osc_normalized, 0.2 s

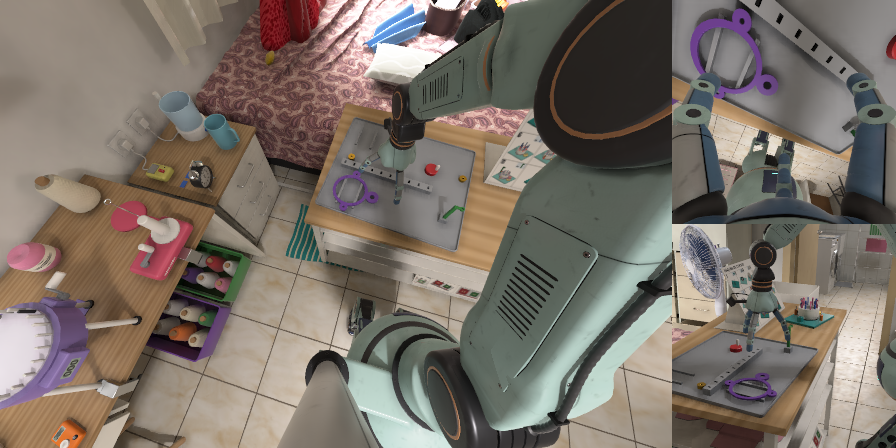R 427 173 136, 1 -1 -100, -5 -100 1, 142, tips 0 -82 147, 71 41 147, -71 41 147. Base. Camera 26 225 704, 35 10 -93, 26 -96 0

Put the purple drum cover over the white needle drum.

[-0.031, 0.331, -0.023, -0.001, 0.001, -0.036, -1.00, 0.000, 0.000, 0.000, 0.000, 0.000, 0.000, 0.000, 0.000, 0.000, 0.000, 0.000, 0.000]
